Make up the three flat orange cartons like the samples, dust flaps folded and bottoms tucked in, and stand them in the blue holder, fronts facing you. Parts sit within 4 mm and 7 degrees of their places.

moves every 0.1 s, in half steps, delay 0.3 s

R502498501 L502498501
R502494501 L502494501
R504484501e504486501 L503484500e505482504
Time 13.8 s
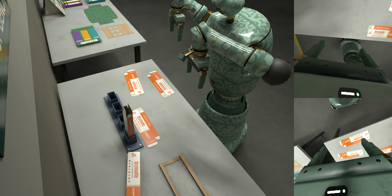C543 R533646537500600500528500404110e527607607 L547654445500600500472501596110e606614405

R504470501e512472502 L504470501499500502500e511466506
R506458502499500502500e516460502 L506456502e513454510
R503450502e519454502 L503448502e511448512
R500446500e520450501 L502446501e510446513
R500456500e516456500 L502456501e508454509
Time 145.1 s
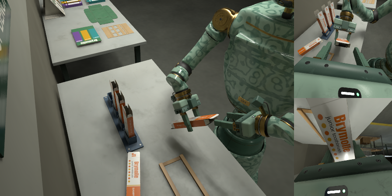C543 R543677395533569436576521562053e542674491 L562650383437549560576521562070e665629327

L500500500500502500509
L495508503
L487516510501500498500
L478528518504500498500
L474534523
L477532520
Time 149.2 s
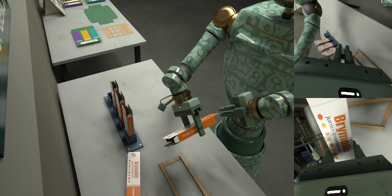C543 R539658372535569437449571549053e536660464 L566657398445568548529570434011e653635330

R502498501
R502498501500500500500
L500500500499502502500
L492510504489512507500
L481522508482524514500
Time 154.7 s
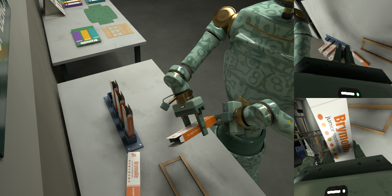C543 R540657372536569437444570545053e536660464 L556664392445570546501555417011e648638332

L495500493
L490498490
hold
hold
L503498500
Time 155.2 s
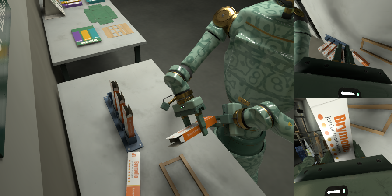C543 R540657372535569437444570545053e536660464 L555665390445570546501556417011e648638332

L511500506
L525508517
L536512526
L526508518
hold
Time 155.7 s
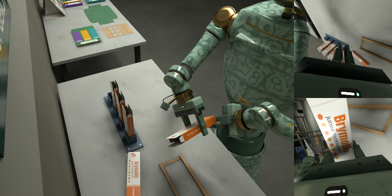C543 R540657372535569437444570545053e536660464 L556665390445570546501556417011e650638332

L502500501
hold
L504498501
L518486494
R499498502499500502500 L532470482501498498540
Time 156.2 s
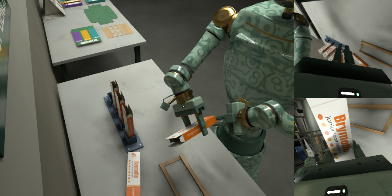C543 R540657372535569437444570545053e536660464 L560666393445570546501556417011e652639332

R490500513498506509500 L542454467508490493540
R476502527498514519500 L542446454518478486540
R453504550497526536500e496522547 L528452446531462476511
R430504569496538550500e496530566 L507462439545448466500
R417502585497546559500e500532577 L491470434554438458500
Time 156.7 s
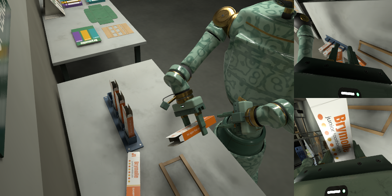C543 R538657373531570435443568546053e536661467 L567659388445570546507559419053e661632328

R412504591497548562500e505530581 L482474432559434455500
R414506595498546560500e508528583 L479474430560430453500
R415510598501542557500e510524587 L479476430560428453500
R417512598501536550500e509514594 L479476430560430453500
R422518599502532545500 L479476433560432453500
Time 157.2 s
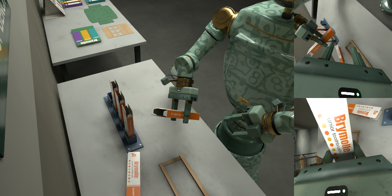C543 R522658391479570432437544564053e536668482 L567651373444568547556573461055e666626327

R426526597505528539500 L482478439554440458500
R427532595505524535500 L484482446547448463500
R431534593506518528500 L489486463533462475500
R432536592504516524500 L493492477518476484500
R439534587504514521500 L497496490509488492500
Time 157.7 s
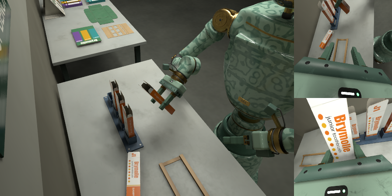C543 R499663419429549449449514585053e538669514 L561645354443567548581536546055e663618325

R450530573505512517500
R466520550504508511500
R478512531502506507500
R490504515 L500498500
hold
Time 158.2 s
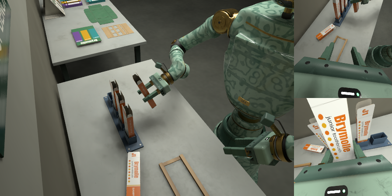C543 R484672440416536460458502591053e539660534 L560643349443566548576520562055e663617325

hold
hold
hold
R490498510499500504500
R477498523497500508500
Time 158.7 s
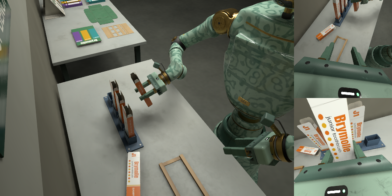C543 R482673443414535462460500591053e539660535 L560643349443566548576521562055e663617325

R459496542496500512500
R443492559494500518500
R431490571491498521500
R431492571490498523500
R430492569493500522500
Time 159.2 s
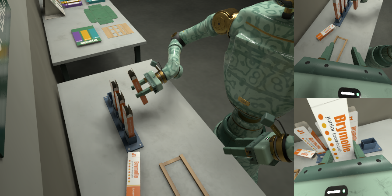C543 R475672449412528461460500591053e539656539 L560643349443566548576521562055e663617325

R432492563494500521500e511486519
R432494548494500518500
R432496528494500513500
R432498502
R436500485499500502500
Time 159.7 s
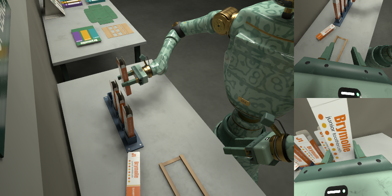C543 R457670466409508458458498591053e540645549 L560643349443566548576521562055e663617325

R445506479
R459510481
R477516487
R492522494
R500526500
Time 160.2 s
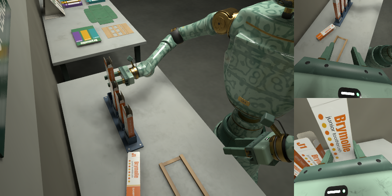C543 R440671466409503458458498591053e537650542 L560643349443566548576521562055e663617325

R502530501
R502536501
R501540498
R501542498
R503538500
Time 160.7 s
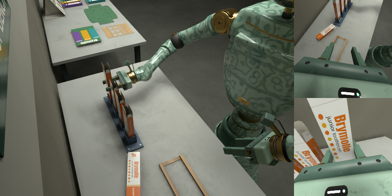C543 R438677465409503458458498591053e537655537 L560643349443566548576521562055e663617325

R502530501
R500520500
R500508500
hold
hold
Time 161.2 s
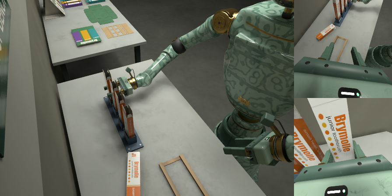C543 R438687465409503459459498591053e539661533 L560643349443566548576521562055e663617325

hold
R500500500499500502500
R500502500
hold
hold
R505500504500500500515
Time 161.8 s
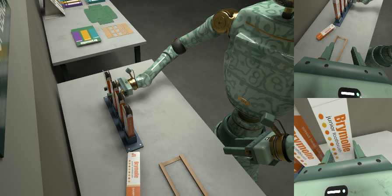C543 R438688465409503458458499591053e539662532 L560643349443566548576521562055e663617325

R514498508
R539492521
R562486531
R573482537
R577478538
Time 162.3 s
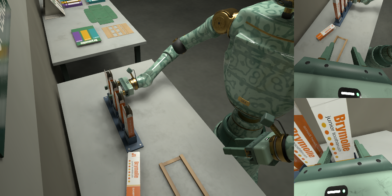C543 R440688466409503458458499591068e540661533 L560643349443566548576521562055e663617325

R577470538
R579460539
R571456536
R558460530
R539470521499502502500
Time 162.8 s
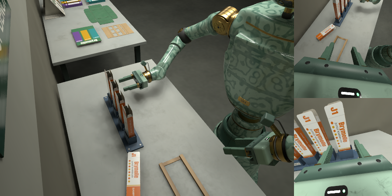C543 R462681476409503458458499591068e551651553 L560643349443566548576521562055e663617325

R526480513e506476518
R512488507e501486508
R503496502502500501500
R500498500
hold
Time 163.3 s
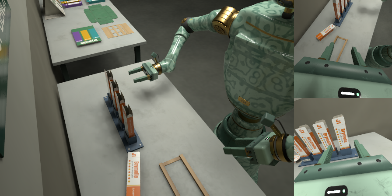C543 R472675480409503458458499591068e554643560 L560643349443566548576521562055e663617325

hold
hold
hold
hold
hold
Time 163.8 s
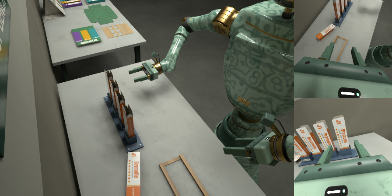C543 R472675480409503458458498591068e554642561 L560643349443566548576521562055e663617325

hold
hold
hold
hold
hold
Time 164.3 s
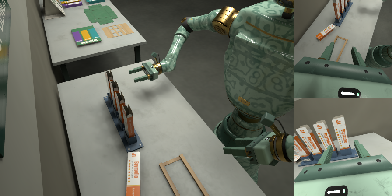C543 R472675480409503458458498591068e554642561 L560643349443566548576521562055e663617325

done
